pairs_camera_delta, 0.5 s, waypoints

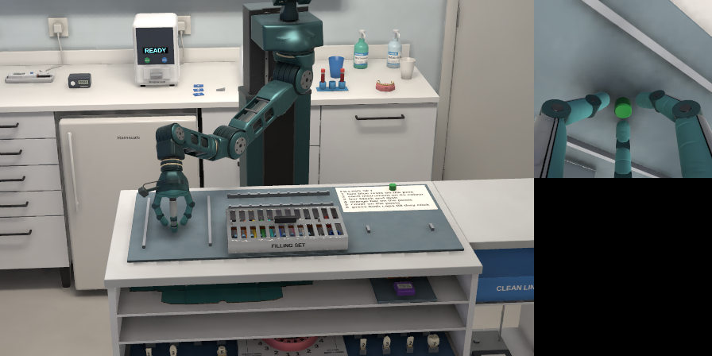R -260 125 2434, 0 91 41, -11 -41 91, 39, tips 0 -28 153, 23 14 152, -24 14 153. Base. Camera 1139, 0 -91 -41

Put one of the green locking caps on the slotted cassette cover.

position x=+0 y=+1 z=+0 rotation rx=+0.0 ry=+0.0 rz=+0.0 grip=-14 thumb thumb_x=+0 thumb_y=+9 thumb_z=+0 index index_x=-5 index_y=-3 index_z=+0 middle middle_x=+7 middle_y=-5 middle_z=-1 | base forward=+0 left=+0 turn_left=+0.0
